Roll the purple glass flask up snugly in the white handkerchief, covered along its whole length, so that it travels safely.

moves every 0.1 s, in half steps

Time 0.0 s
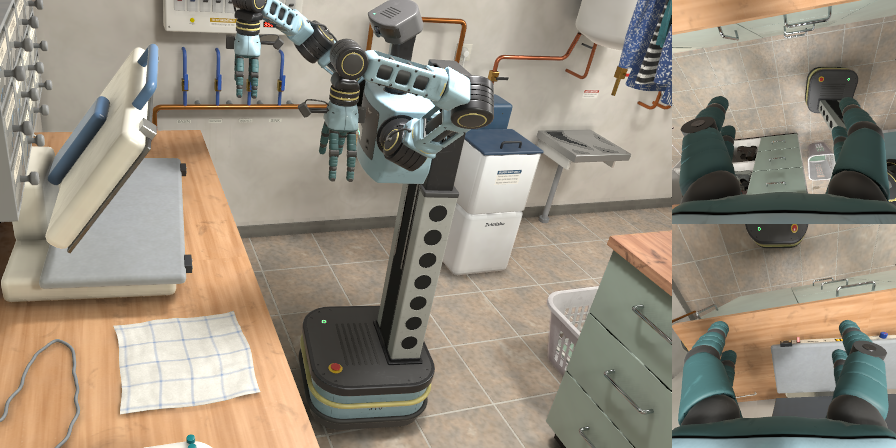C530 R456632649500600500517500402112t519434631i519566631m481566631r481434631e498612703 L516638556500600500483500599112t519566631i519434631m481434631r481566631e587604577

R502500504 L502498502
R502496504e500498498 L502494502
R502486504e500488498 L502484502e498486498
R504470504e500470498 L502468504e498470500
R504452504e505460490 L502452504e498456500
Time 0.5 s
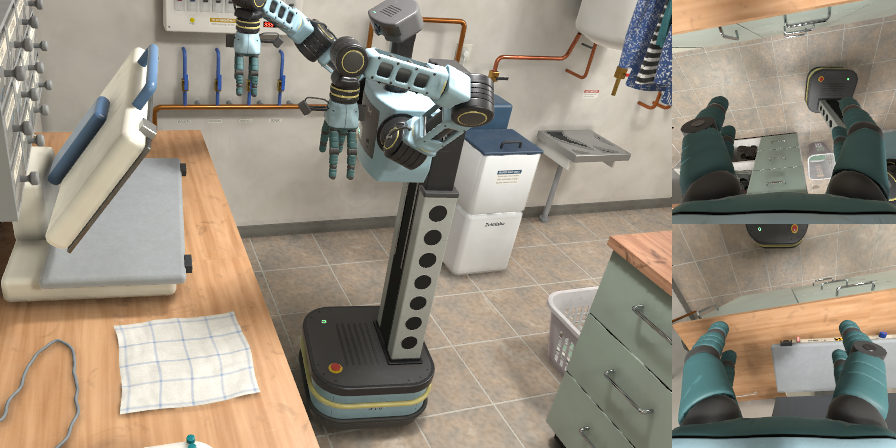C530 R456630649501600500517500402112t519434631i519566631m481566631r481434631e498611702 L516636556500600500483500598112t519566631i519434631m481434631r481566631e587602577

R504436504e513452479 L502436504e496446500
R502430504e515446479 L502430504e494440500
R502434502e507444488 L502434502e496440500
R502438504e502442496 L502436502e498438500
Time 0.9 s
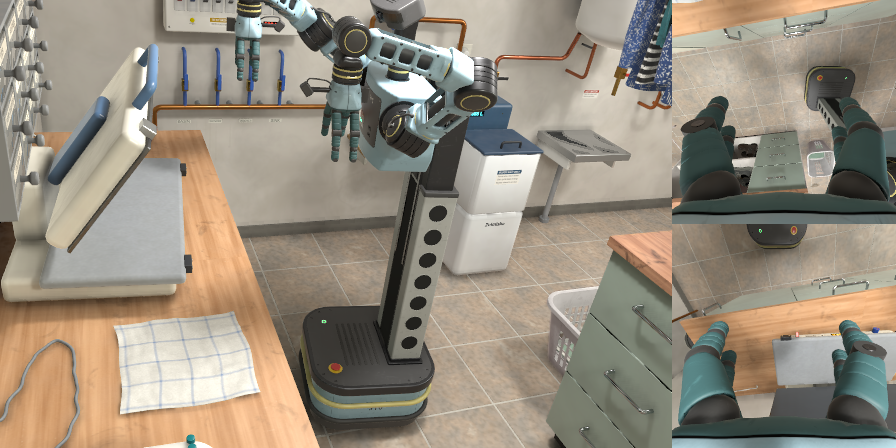C530 R456620649500600500517500402112t519434631i519566631m481566631r481434631e499602700 L516626556500600500483500598112t519566631i519434631m481434631r481566631e586593577

R502440504e500442498 L500438504e498440500
R502438504e500442498 L500438504e498440500
R502438504e502442498 L502436504e498440498
R504436504e502440498 L502436502e498440498
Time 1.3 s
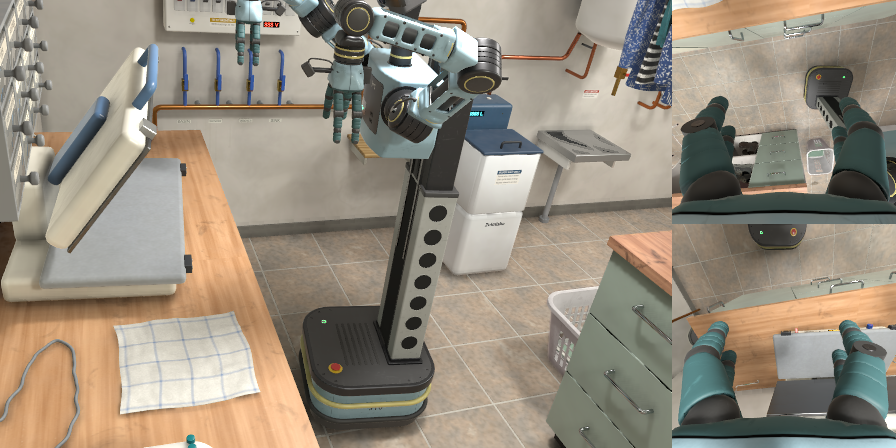C530 R456610649500600500517500402112t519434631i519566631m481566631r481434631e499592700 L516616556500600500483500598112t519566631i519434631m481434631r481566631e586583577

R504438504e498442500 L502438502e498440498
R502446504e491442511 L502446502e500442498
R502462504e485450519 L502460504e502452498
hold
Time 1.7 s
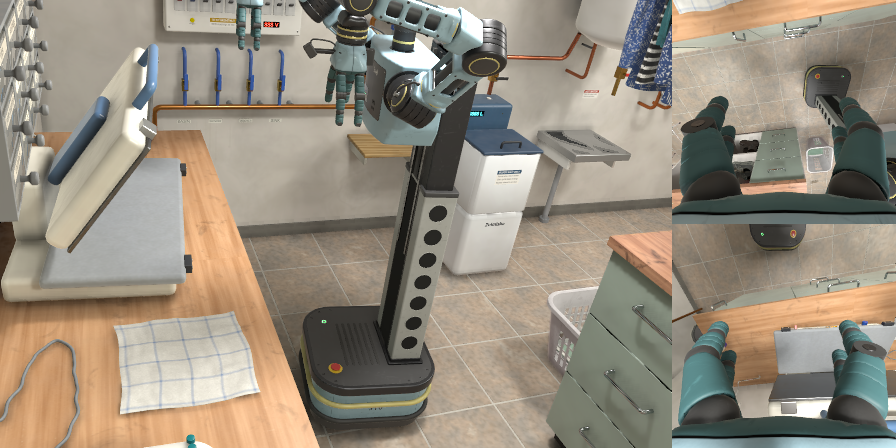C530 R456601649501600500517500402112t519434631i519566631m481566631r481434631e498582701 L516607556500600500483500598112t519566631i519434631m481434631r481566631e586573577

hold
hold
hold
hold
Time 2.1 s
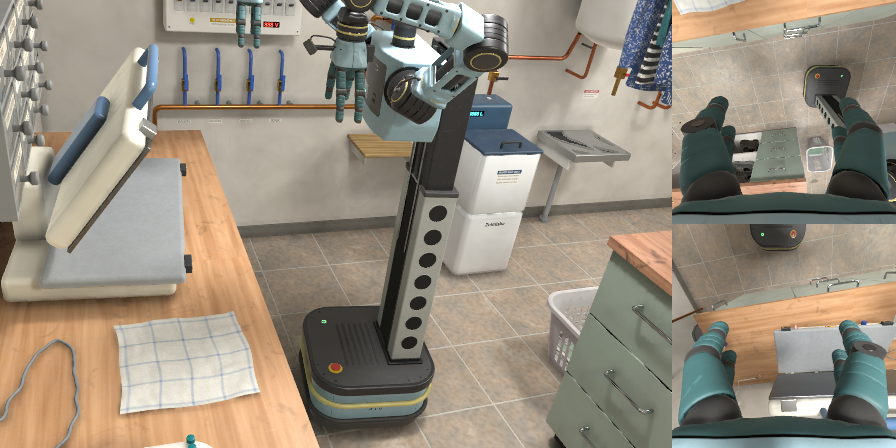C530 R456600649501600500517500402112t519434631i519566631m481566631r481434631e498580703 L516606556500600500483500599112t519566631i519434631m481434631r481566631e587572577

hold
R500500506498502500500t500501500i500499500m500499500r500501500
R484514505492510505500t500512500i500488500m500488500r500512500
R464534504484522507500
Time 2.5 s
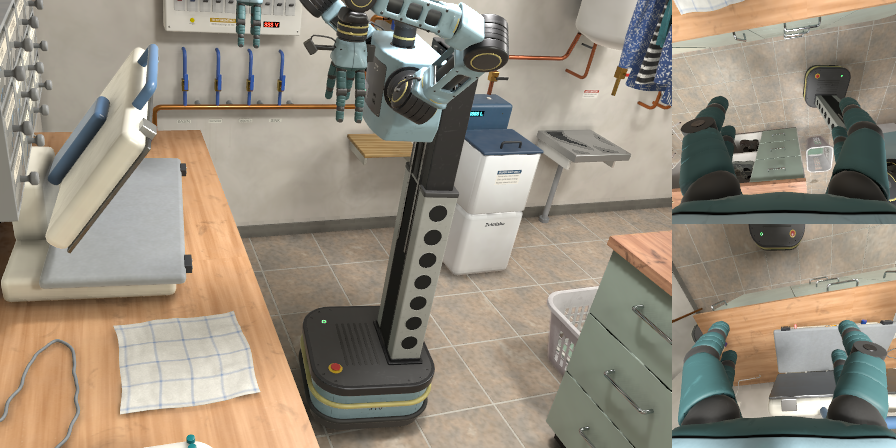C530 R455600649500600499516499401110t519437632i519563632m481563632r481437632e497580704 L516606556500600500483500598112t519566631i519434631m481434631r481566631e587572577

R440558508475534512500t500511500i500489500m500489500r500511500
R423576511467544514500t500510499i500490499m500490499r500510499
R411590518461552515500t500503501i500495501m500495501r500505501e445518614
R407602524455556513500t500516500i500475500m500475500r500525500e450526620
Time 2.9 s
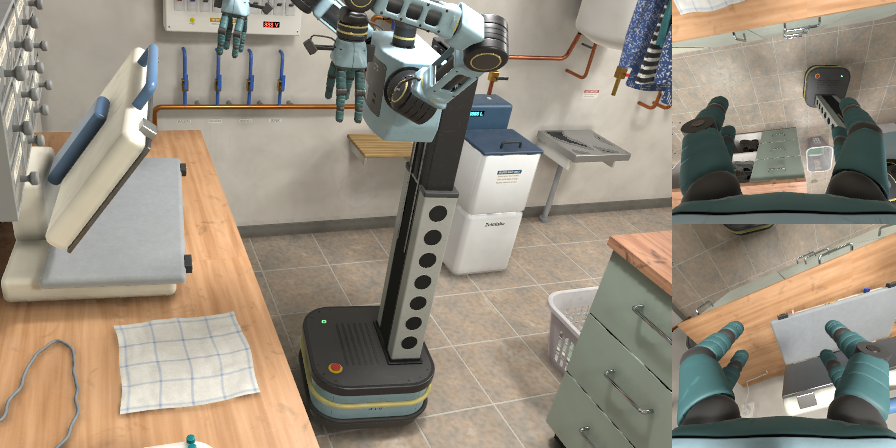C530 R444611649491599485495485401083t519451631i519550631m481550631r481450631e488582719 L516606556500600500483500598112t519566631i519434631m481434631r481566631e587572577

R410608534451558511500t500503500i500496500m500496500r500504500
R417616544449558509500t500517499i500476498m500476498r500524498
R429620553444556506500t500496500i500507499m500507499r500493499
R442626562442552504500t500495499e485556635
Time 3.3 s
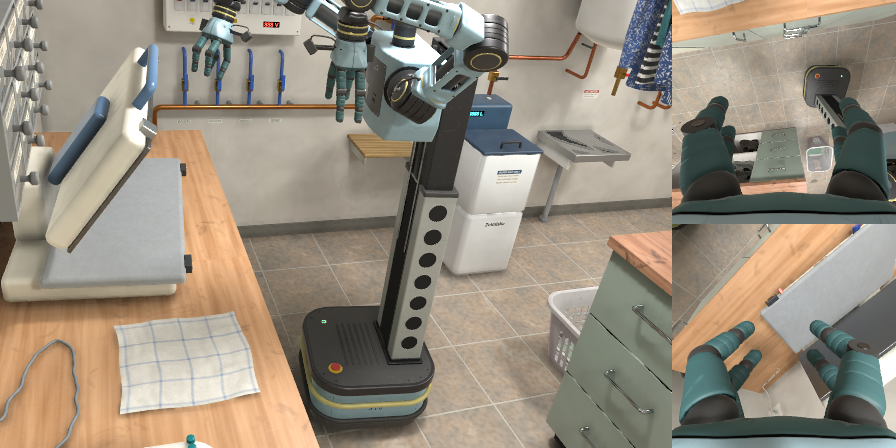C530 R429629655478591465466459415055t519463632i519534632m481534632r481466632e482588739 L516606556500600500483500598112t519566631i519434631m481434631r481566631e587572577

R459628571438548500500
R475630576436544496500
R493628579433542492500t500499500
R505624582433538490500e528578620
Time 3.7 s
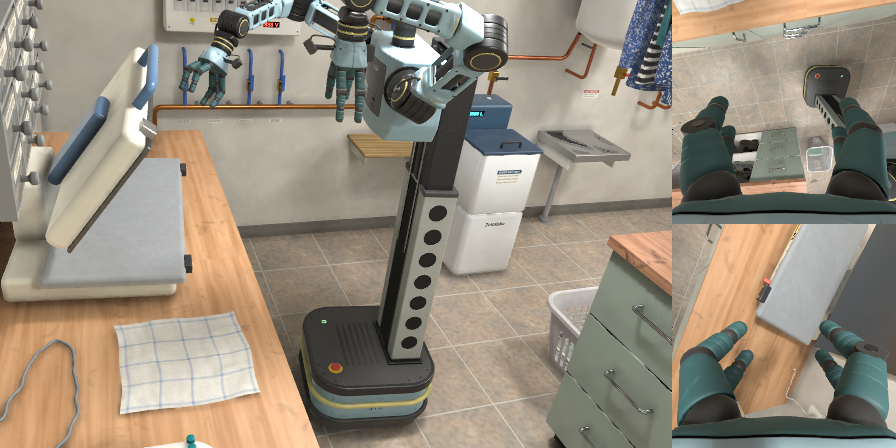C530 R422650665466575443447435445075t519454631i519545631m481545631r481455631e482599761 L516606556500600500483500598112t519566631i519434631m481434631r481566631e587572577

R517616581431534488500
R525606579431532486500e545596603
R527592572431530486500
R526578566435530484500
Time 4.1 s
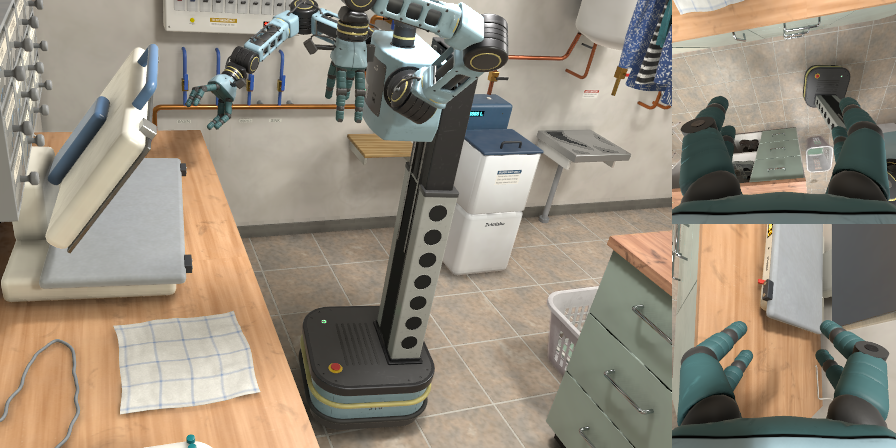C530 R425667677457553427436425484076t519454631i519546631m481546631r481454631e489613778 L516606556500600500483500598112t519566631i519434631m481434631r481566631e587572577

R520564561439530486500
R512554559443530488500
R500546560445532490500
R488540565447536489500
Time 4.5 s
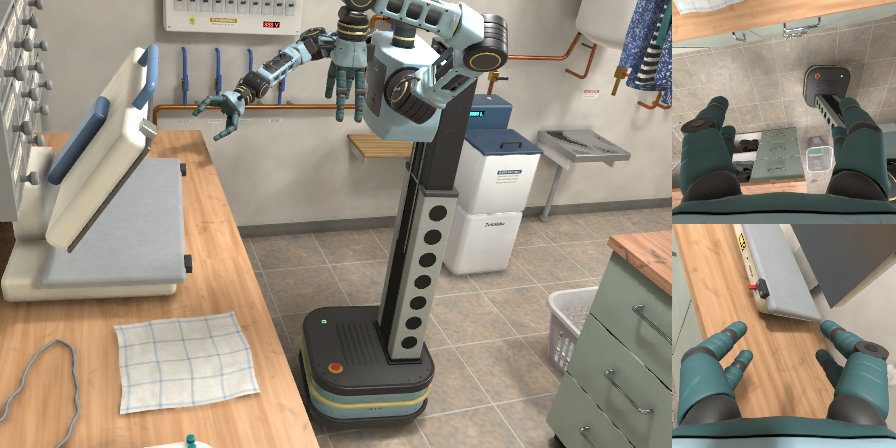C530 R427676686448531420430431519076t519454631i519546631m481546631r481454631e501637788 L516606556500600500483500598112t519566631i519434631m481434631r481566631e587572577

R478538568445540488500
R467536574445546486500
R459534577443550486500
R449534582445554484500
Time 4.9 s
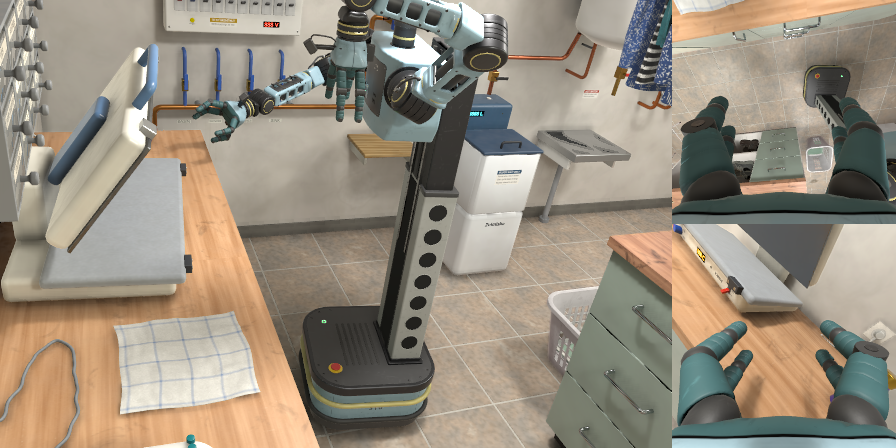C530 R423681696433512427433447553076t519454631i519546631m481546631r481454631e515658787 L516606556500600500483500598112t519566631i519434631m481434631r481566631e586572577

R445534582445556484500
R443536582447558483500
R443538580447558483500
R447540576451558483500
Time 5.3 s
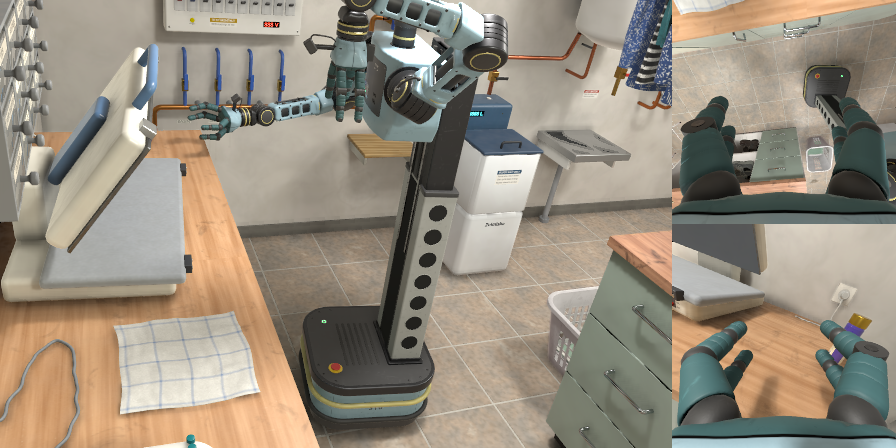C530 R414686708415500448450473582076t519454631i519546631m481546631r481454631e527675774 L516606556500600500483500598112t519566631i519434631m481434631r481566631e586572577

R452538567455554483500
R461534555463546484500
R471530542471536486500
R482520527
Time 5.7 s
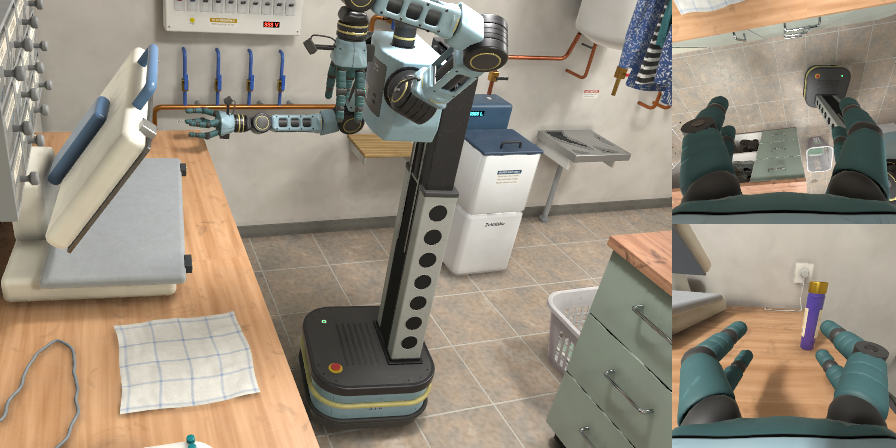C530 R407691719404499471471495596076t519454631i519546631m481546631r481454631e533686755 L516606556500600500483500599112t519566631i519434631m481434631r481566631e586572577

R491512513490512495500
hold
hold
hold
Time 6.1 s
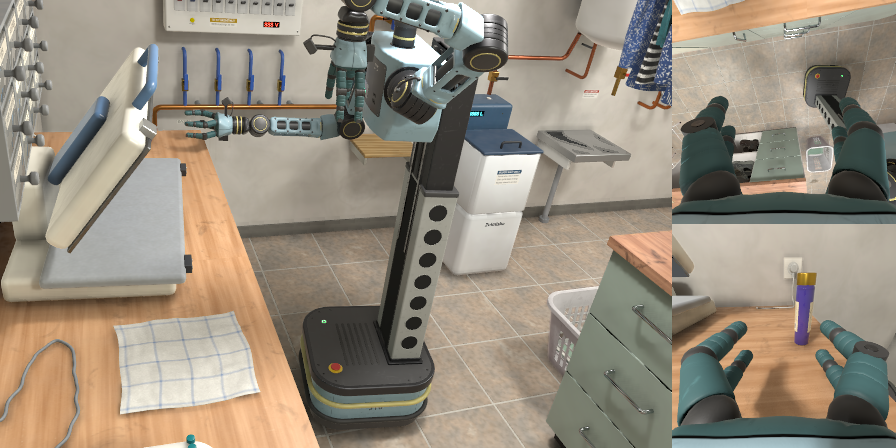C530 R405693720403500476476500597076t519454631i519546631m481546631r481454631e533687750 L516606556500600500483500598112t519566631i519434631m481434631r481566631e586572577

R496498502t500501500
R478500505t500512500i500489500m500489500r500511500
R459502513
R441504518t500506500i500495500m500495500r500505500
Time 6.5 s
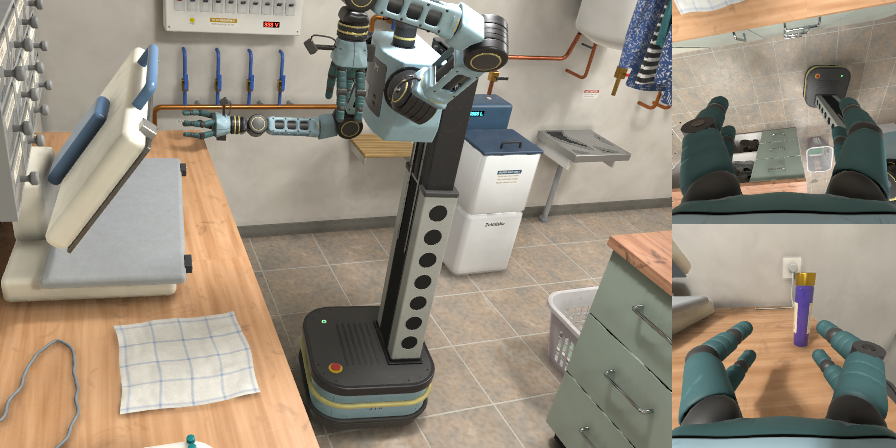C530 R403693721403499476476500597061t519462631i519539632m481539632r481461632e530686750 L516606556500600500483500598112t519566631i519434631m481434631r481566631e586572577

R431504521t500509499i500485498m500485498r500515498
R427504521t500502500i500497500m500497500r500503500
R427504519t500513498i500481497m500481497r500519497
R427504515t500498500i500503500m500503500r500497500
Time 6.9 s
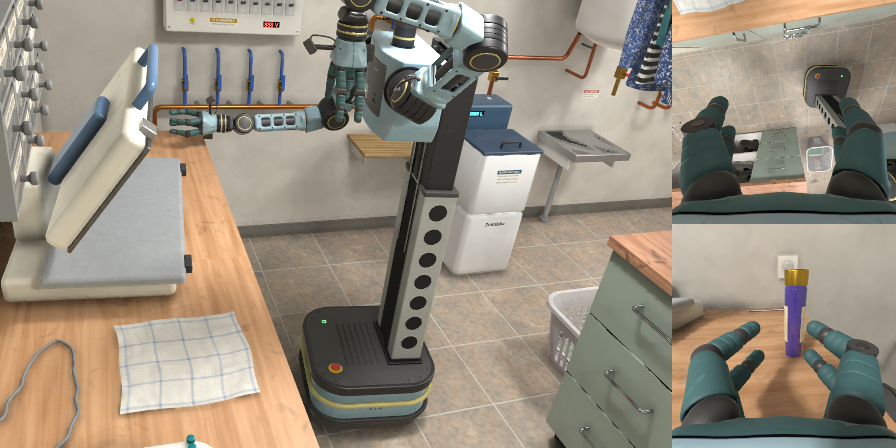C530 R391694723403499476476500597045t519469631i519530631m481530631r481470631e518681755 L516606556500600500483500598112t519566631i519434631m481434631r481566631e586572577

R427502511
R426500503
R428500497
R435498492
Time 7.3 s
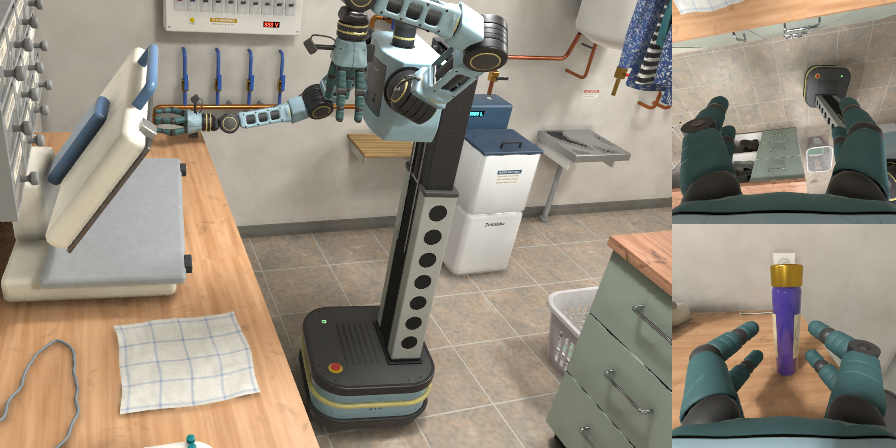C530 R379694724403499476476500597051t519466631i519533631m481533631r481467631e503673755 L516606556500600500483500598112t519566631i519434631m481434631r481566631e587572577

R447498491502500498500
R466496494
R484496499
hold
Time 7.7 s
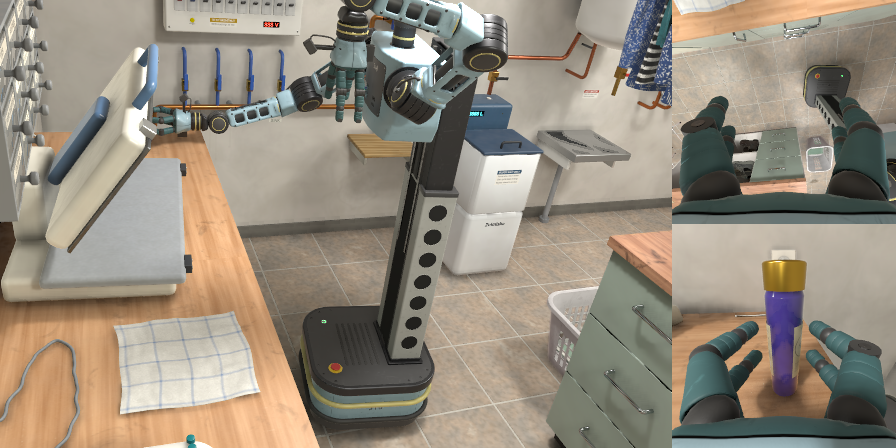C530 R372694723403500476476500597052t519466631i519534631m481534631r481466631e495667752 L516606556500600500483500598112t519566631i519434631m481434631r481566631e587572577

hold
hold
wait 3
R504498502
hold
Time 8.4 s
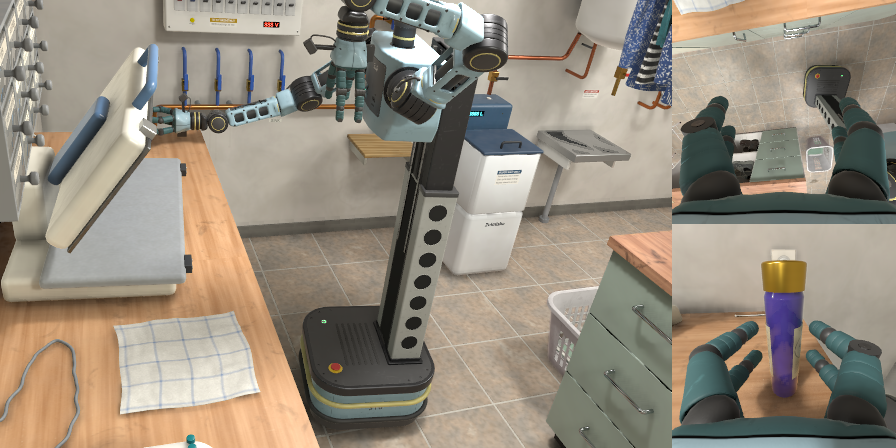C530 R371694723403500476476500597052t519466631i519534631m481534631r481466631e495667752 L516606556500600500483500598112t519566631i519434631m481434631r481566631e587572577

hold
hold
Rt500505500i500495500m500495500r500505500
hold
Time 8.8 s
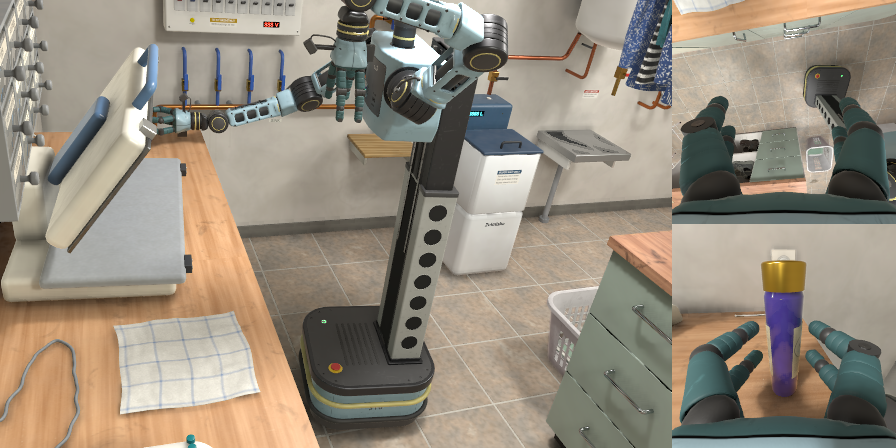C530 R372694723403500476476500597048t519468631i519532631m481532631r481468631e495668752 L516606556500600500483500598112t519566631i519434631m481434631r481566631e587572577

hold
Rt500505500i500495500m500495500r500505500
Ri500495500m500495500r500505500
Rt500504500i500495500m500495500r500505500
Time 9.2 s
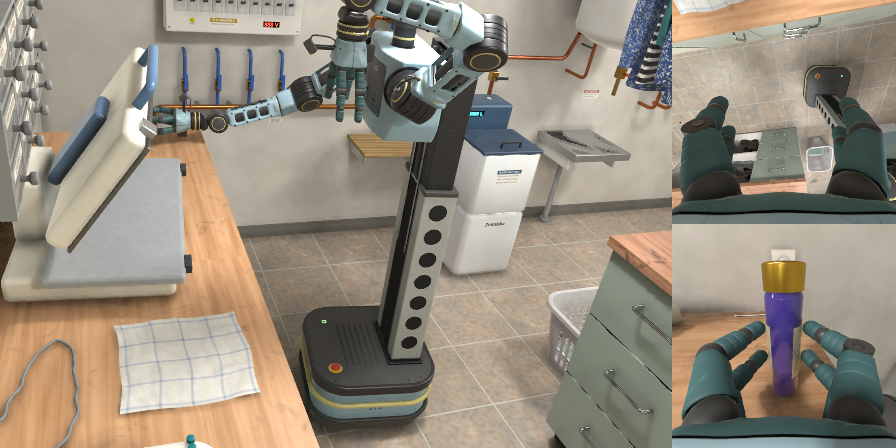C530 R372694723403500476476500597037t519474631i519527631m481527631r481473631e495668752 L516606556500600500483500598112t519566631i519434631m481434631r481566631e587572577

Rt500504500i500495500m500495500r500505500
Rt500504500i500495500m500495500r500505500
Rt500499500i500499500m500499500r500501500
Rt500505499i500491498m500491498r500509498
Rt500511497i500481494m500481494r500519494
Rt500516494i500475490m500475490r500525490
Rt500515495
Ri500477491m500477491
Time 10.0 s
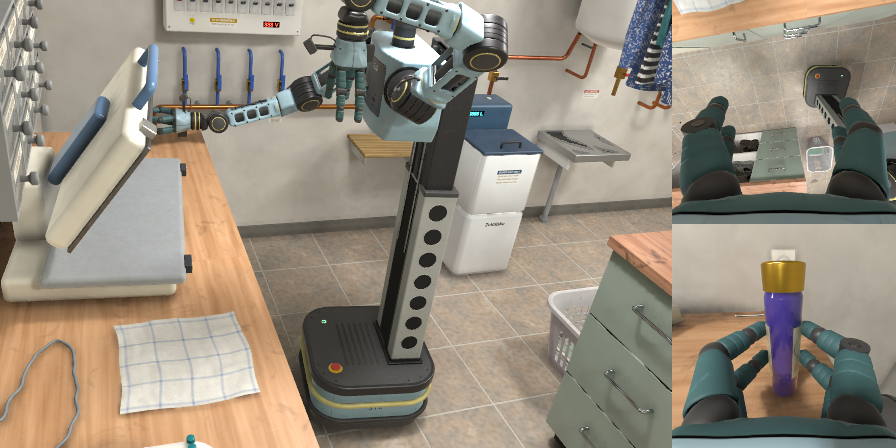C530 R372694723403500476476500597030t519477630i519523631m481523631r481477631e495668752 L516606556500600500483500598112t519566631i519434631m481434631r481566631e587572577

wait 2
R510482501
R522468503500500502500
R542450497501498508500
R565442490503496518500
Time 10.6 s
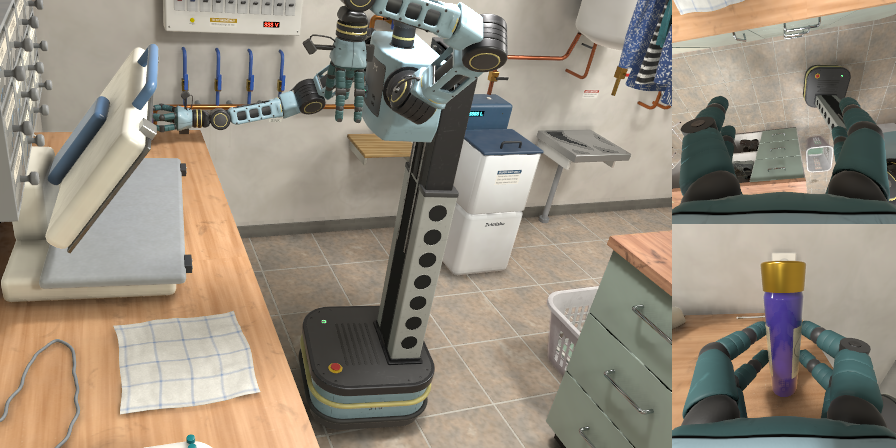C530 R374691723403500476476500597030t519477630i519523631m481523631r481477631e500671754 L516606556500600500483500598112t519566631i519434631m481434631r481566631e587572577

R591442478504492528500
R608446469506490534500
R622456462504486536500
R628462460502486534500
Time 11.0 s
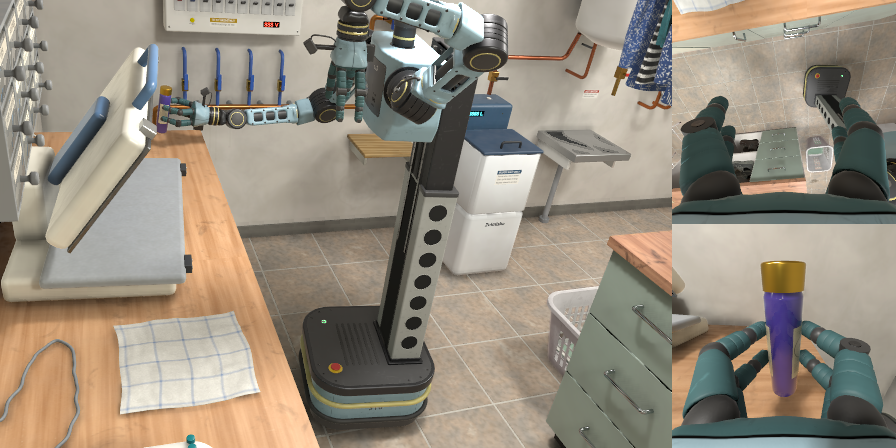C530 R389682719405486471472493596030t519477630i519523631m481523631r481477631e513678759 L516606556500600500483500598112t519566631i519434631m481434631r481566631e587572577

R634472459500484528500
R636482459499484520500e581504549
R636494461497482510500e583498551
R636506465494480498500e586490553
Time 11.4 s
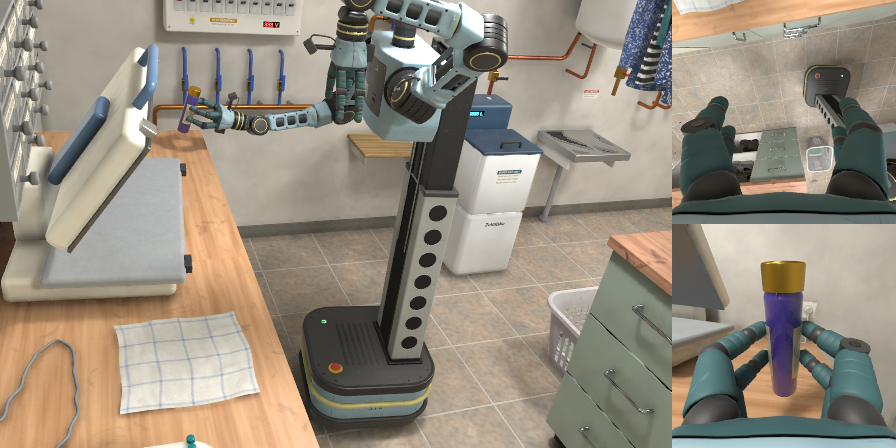C530 R410679712410475464466489593030t519477630i519523631m481523631r481477631e528680766 L516606556500600500483500598112t519566631i519434631m481434631r481566631e586572577

R636518469493476486500e590484552
R636524471492474476500e590476556
R637524473496472470500
R637520475500472470500
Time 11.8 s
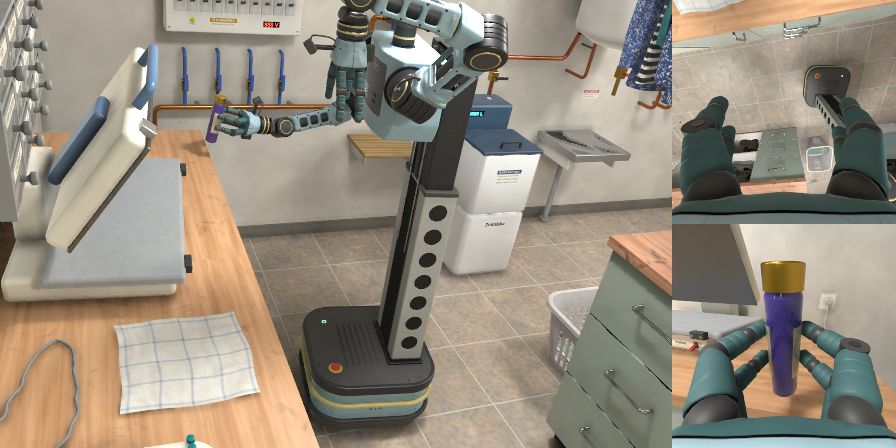C530 R432682707413483453453496588030t519477630i519523631m481523631r481477631e543677774 L516606556500600500483500598112t519566631i519434631m481434631r481566631e586572577

R635514477504470474500
R631506479507472478500
R617502480509474483500
R597498484507480489500
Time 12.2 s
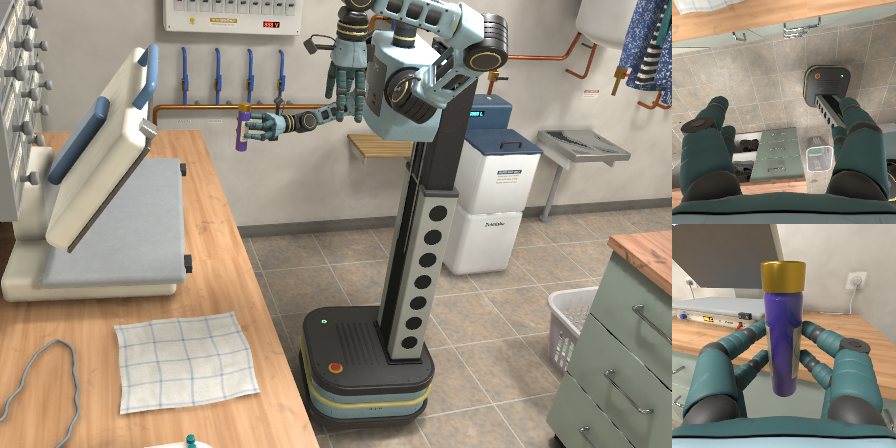C530 R453684704420497441441500580030t519477630i519523631m481523631r481477631e554668784 L516606556500600500483500598112t519566631i519434631m481434631r481566631e586572577

R565498490506486496500
R536498494502492498500
hold
R504500500
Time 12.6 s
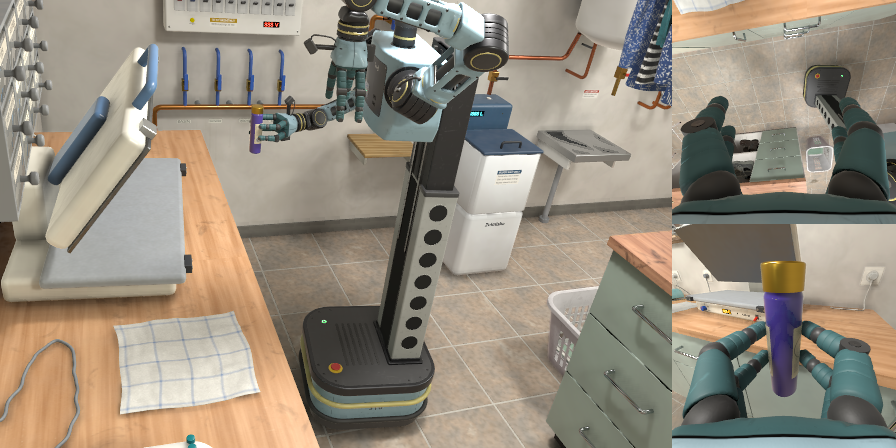C530 R461684702423500436436500577030t519477630i519523631m481523631r481477631e557663788 L516606556500600500483500598112t519566631i519434631m481434631r481566631e586572577

hold
hold
hold
hold
B500503500
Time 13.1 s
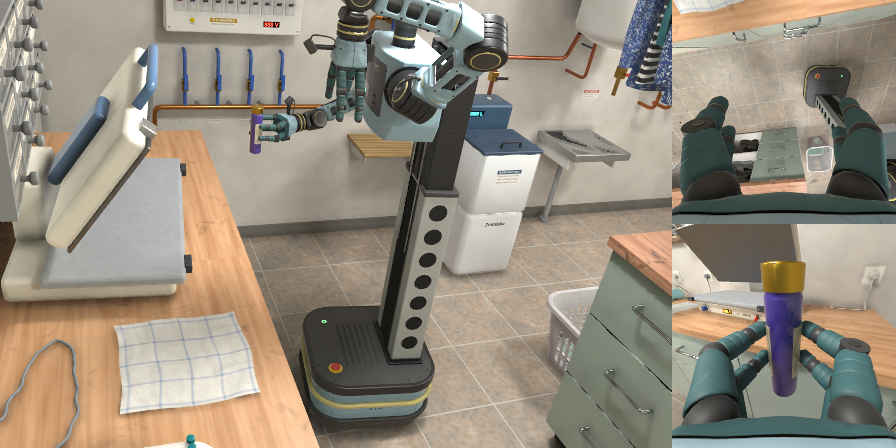C530 R461684702423500436436500577030t519477630i519523631m481523631r481477631e556663788 L516606556500600500483500598112t519566631i519434631m481434631r481566631e586572577

B501509501
B501515502
B502522504
B502528504
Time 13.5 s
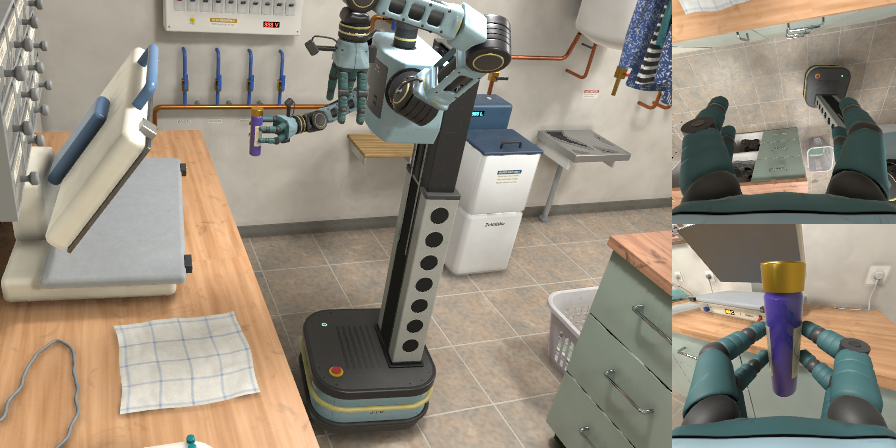C530 R461684697424500435435500576030t519477630i519523631m481523631r481477631e556663783 L517606551500600500482500598112t519566631i519434631m481434631r481566631e587572571

B503534505
B503540506
B503545507
B503550507
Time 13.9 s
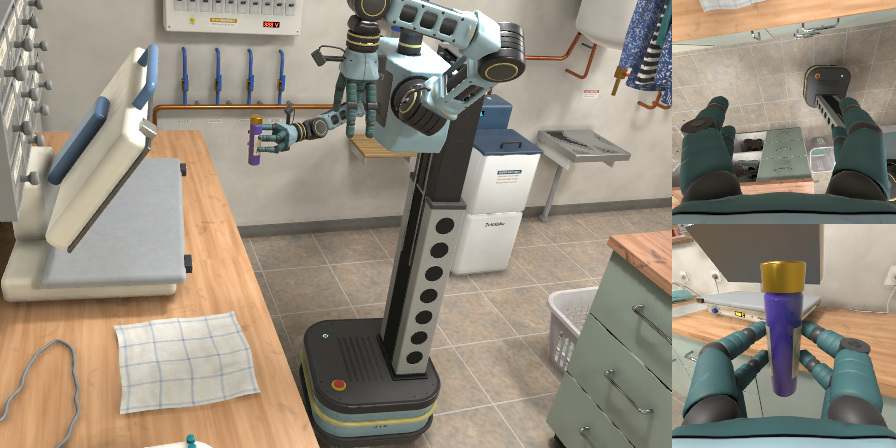C530 R463684678425500434434500575030t519477630i519523631m481523631r481477631e556663766 L521606534500600500481500598112t519566631i519434631m481434631r481566631e591572555

B504554507
B504558508
B504562509
B504565510
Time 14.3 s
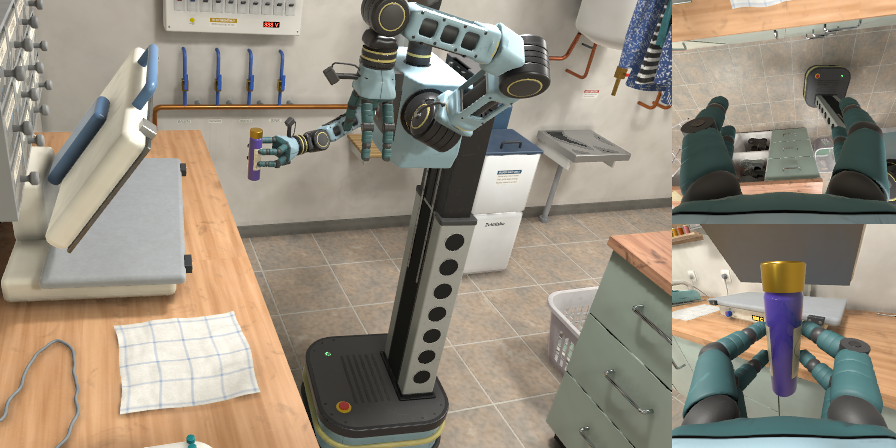C530 R466684652426500432432500574030t519477630i519523631m481523631r481477631e557663742 L527606509500600500478500598112t519566631i519434631m481434631r481566631e597572532

B505567510
B505569510
B505570510
B504571510
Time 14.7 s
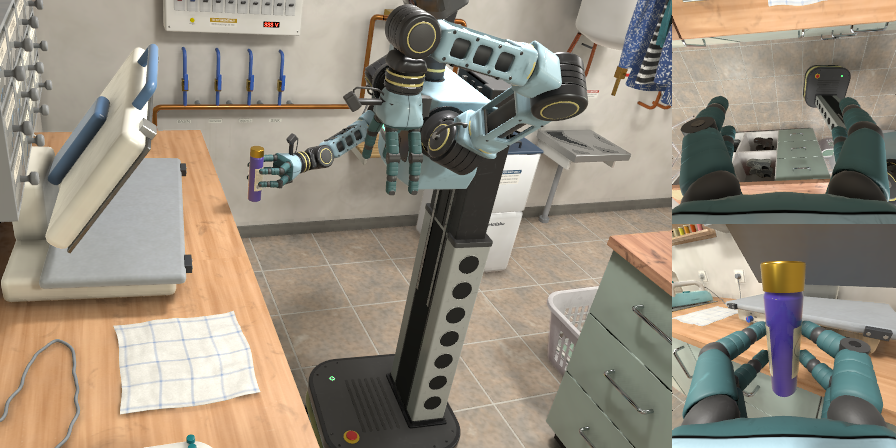C530 R470684620428500430430500572030t519477630i519523631m481523631r481477631e558663713 L535606479500600500475500597112t519566631i519434631m481434631r481566631e604572505

B505571510
B505570510
B505569510
B504567509
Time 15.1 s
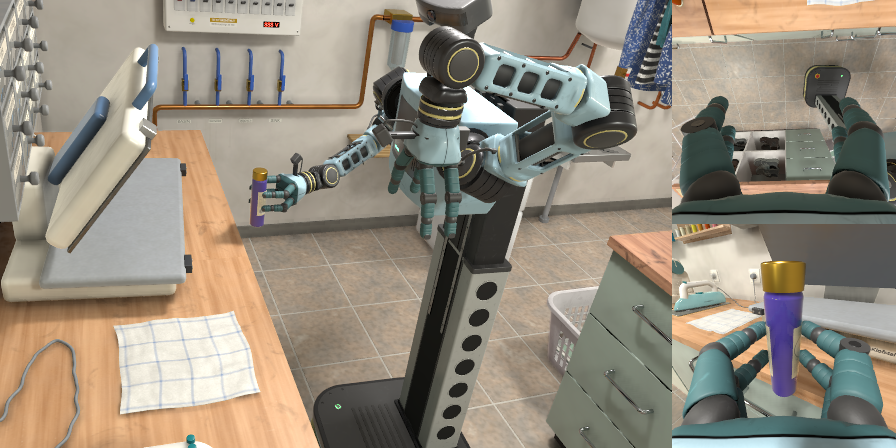C530 R475684588431500428428500569030t519477630i519523631m481523631r481477631e561663684 L544606449500600500473500596112t519566631i519434631m481434631r481566631e612572477

B504565509
B504562509
B504559509
B504555508
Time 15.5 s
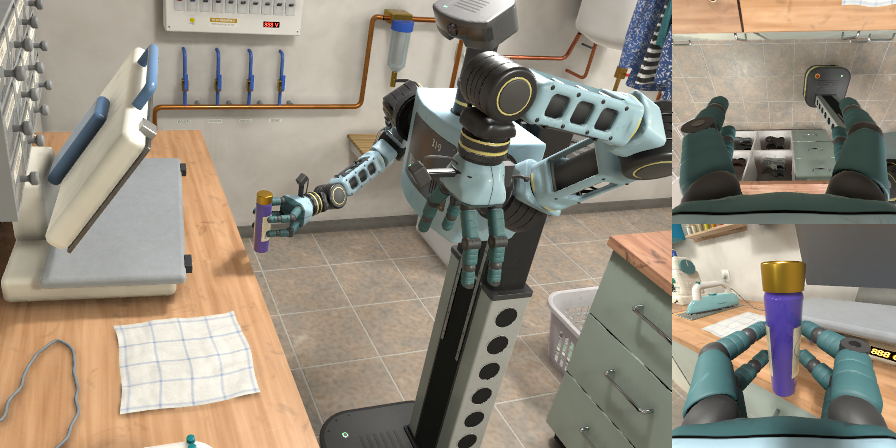C530 R480684560432500426426500568030t519477630i519523631m481523631r481477631e564663658 L554606422500600500470500595112t519566631i519434631m481434631r481566631e621572452

B504550507
B503545506
B503540506
B502535505
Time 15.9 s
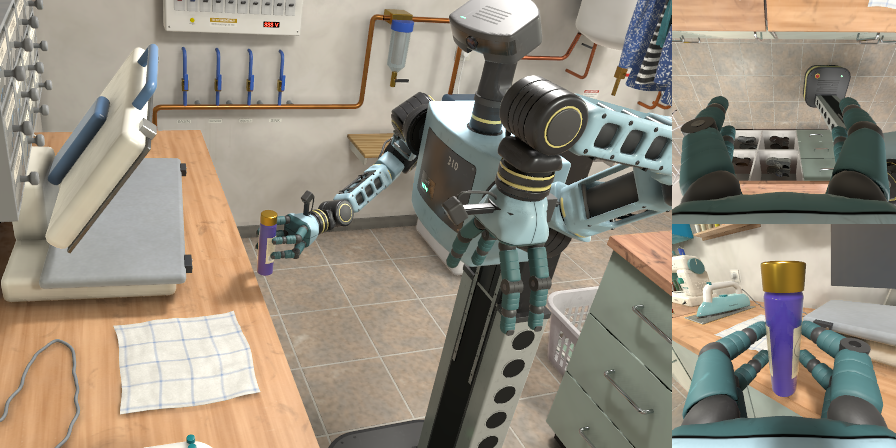C530 R485684538434500425425500566030t519477630i519523631m481523631r481477631e566663638 L561606402500600500468500595112t519566631i519434631m481434631r481566631e627572433

B502529504
B502522503
B502516502
B501509501
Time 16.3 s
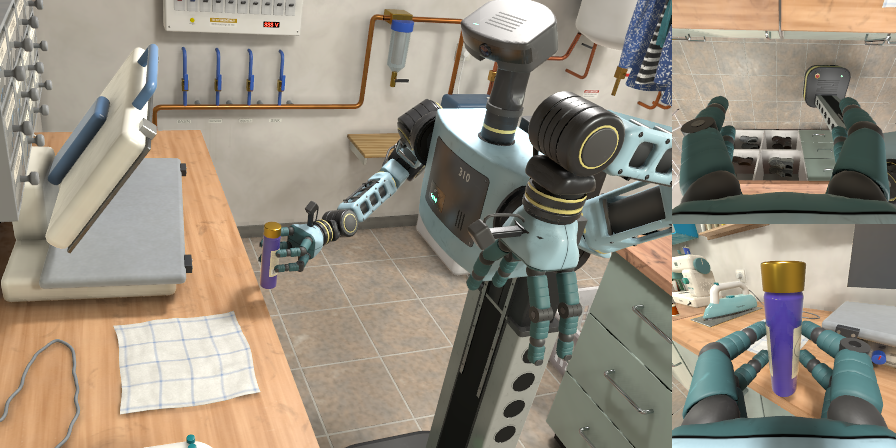C530 R487684528435500424424500565030t519477630i519523631m481523631r481477631e568663628 L565606392500600501467500595112t519566631i519434631m481434631r481566631e631572424

hold
hold
R500494496502490502500 L489522511505500510500t500498500i500502500m500502500r500498500
R497488484506482506500 L473550512511500519500t500488500i500512500m500512500r500488500
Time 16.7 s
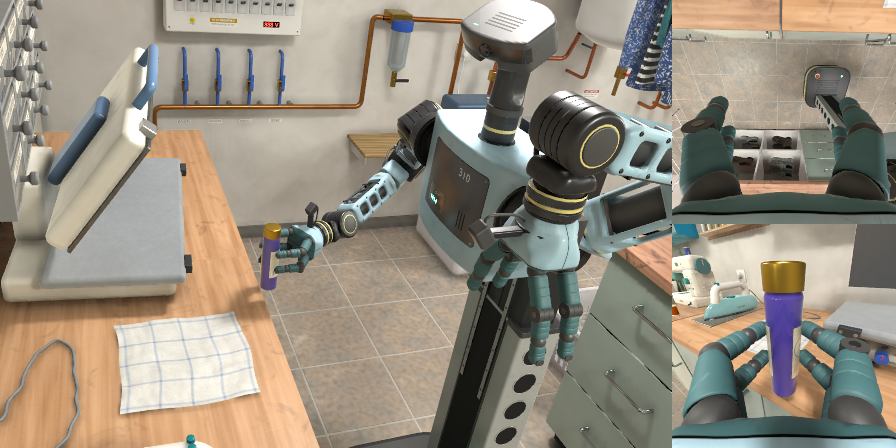C530 R487684527435500424424500565030t519477630i519523631m481523631r481477631e567663628 L564606392500600501467499595112t519566631i519434631m481434631r481566631e631572423

R496482470512470507500 L453584517520500533500t500488500i500512500m500512500r500488500
R493480460519464509500 L437604524527500542500t500489500i500511500m500511500r500489500e533568458
R493484452524462506500 L424618535533500552500t500489500i500511500m500511500r500489500e537580457
R493486448528462506500 L417624546540498558500t500489500i500511500m500511500r500489500e536582464
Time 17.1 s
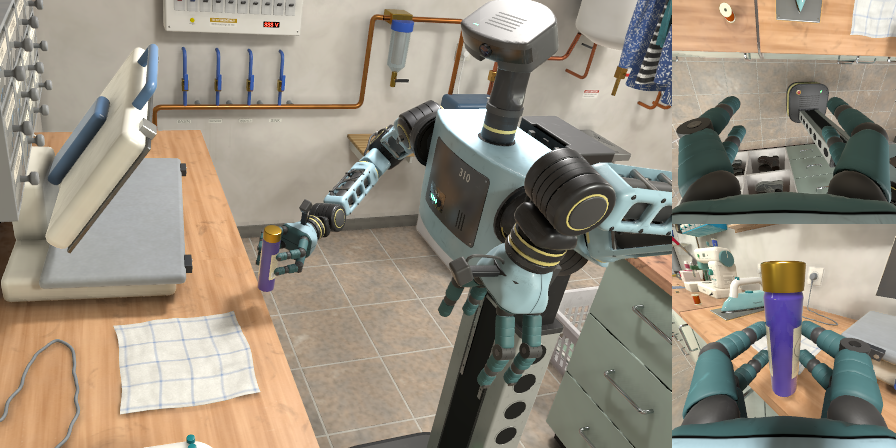C530 R487681521450504414414492550030t519477630i519523631m481523631r481477631e552656631 L555622396480597513469481593088t519551631i519448631m481448631r481552631e636582417

R494490444534464506500 L415626556542494561500t500489500i500511500m500511500r500489500
R494494442538468505500 L416622562544490561500t500489500i500511500m500511500r500489500
R494498442542472505500 L420614565546484559500t500489500i500511500m500511500r500489500
R494500440542476505500 L422608567550480557500t500489500i500511500m500511500r500489500
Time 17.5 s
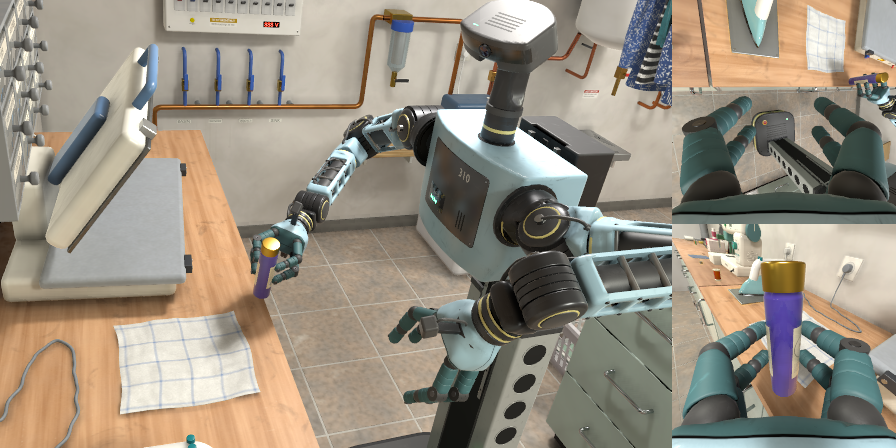C530 R486681511466521408407482531030t519477630i519523631m481523631r481477631e536651629 L540641405449579534477450583061t519537631i519460632m481460632r481540632e640594412

R494502440544478505500 L426602569552472553500t500495500i500510500m500510500r500490500
R494504440546480505500 L428600571551466547500t500496500i500505500m500505500r500495500
R492504442548482505500e432518434 L428600571553458537500t500496499i500504499m500504499r500496499
R492504444548484505500e433518426 L426602571552452527500t500489498i500514497m500514497r500486497
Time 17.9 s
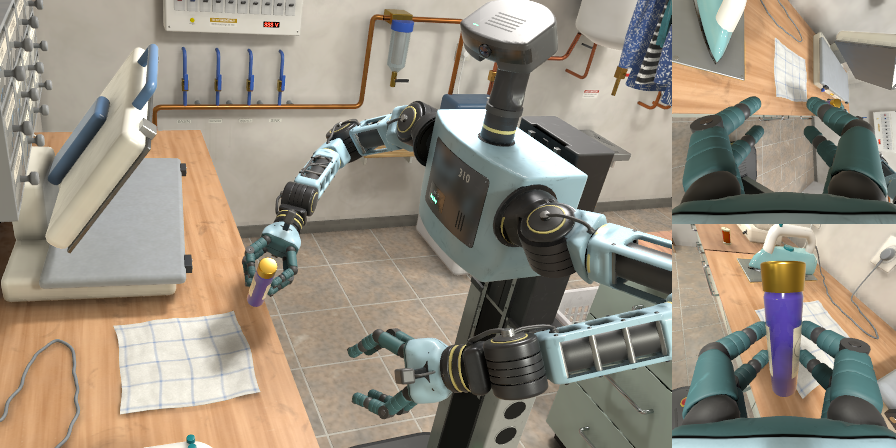C530 R484683501475543413405473514030t519477630i519523631m481523631r481477631e524653621 L527657417425551543482423561046t519530631i519469631m481469631r481531631e640605408

R491504449548486505500 L426602569547444511500t500499500i500501500m500501500r500499500
R489504451548488505500 L428604565542440493500t500503500
R487504455549490507500 L434598560534440476500
R487502459549492509500 L439590554530440466500r500503500
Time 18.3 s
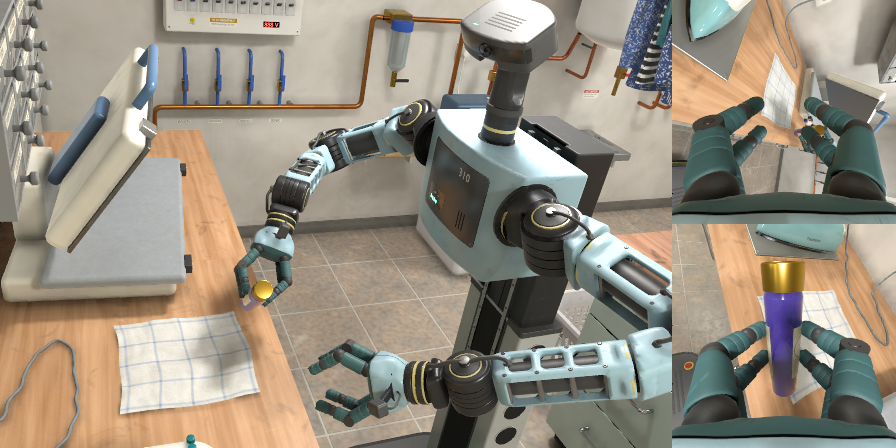C530 R482684493480565426405469499030t519477630i519523631m481523631r481477631e514655607 L514673427413540529469411533042t519529631i519471631m481471631r481529631e630617400

R487500461549494509500 L449578547525442456500i500499500m500499500
R488500463549496509500 L461570543521444449500
R488498465549496509500 L476556536516448443500
R486496467549498511500 L488542533514450439500e401554488
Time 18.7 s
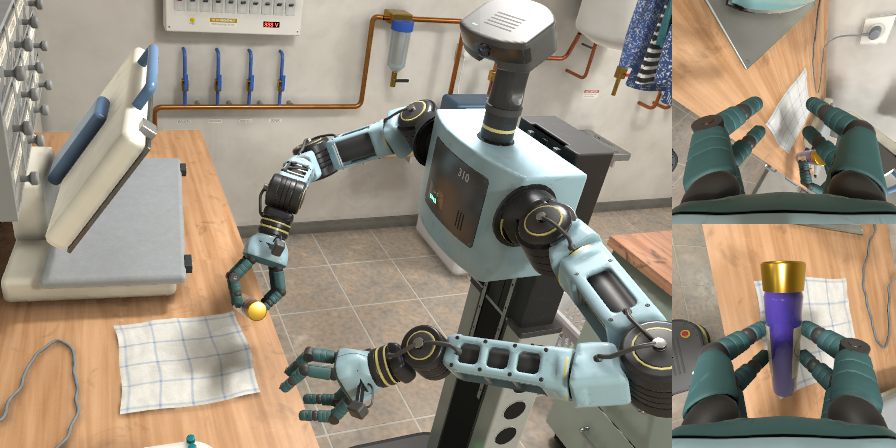C530 R480685487479581446407467487030t519477630i519523631m481523631r481477631e505654591 L506685432420559508441419507044t519530631i519470631m481470631r481530631e615626395

R486496471549498513500 L498524532510452437500
R484498471549498515500 L504510528508454437500
R486504473547500515500 L512498525506458439500
R486508475543500517500 L515488521504462444500
